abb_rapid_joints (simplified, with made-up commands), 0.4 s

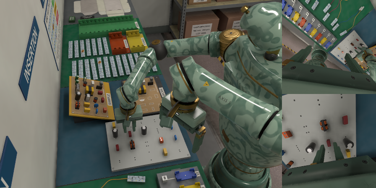R joints 85 30 -88 86 109 -101 -1, 537 -145 44, 0 0 -100, 100 0 0, 28. L joints 148 36 -113 104 162 -108 125, 437 165 359, 0 0 -100, 50 -87 0, 110. Torso joints 277. Base. Camera 627 589 931, -14 -72 -68, -98 20 -1
T_ROB_R: MoveAbsJ [84.9,29.5,-87.7,86.4,108.6,-101.3,-1.4], v10, fine, tool0;
T_ROB_R: g_MoveTo 28.3;
T_ROB_L: MoveAbsJ [147.7,36.0,-113.0,104.1,162.4,-108.1,124.6], v10, fine, tool0;
T_ROB_L: g_MoveTo 110.0;
Set_torso [276.9];
Set_base [0.0,0.0,0.0];

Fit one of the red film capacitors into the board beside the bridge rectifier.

T_ROB_R: MoveAbsJ [83.5,29.2,-87.6,85.5,106.9,-100.0,-2.4], v30, fine, tool0;
Set_base [-0.1,0.1,0.0];
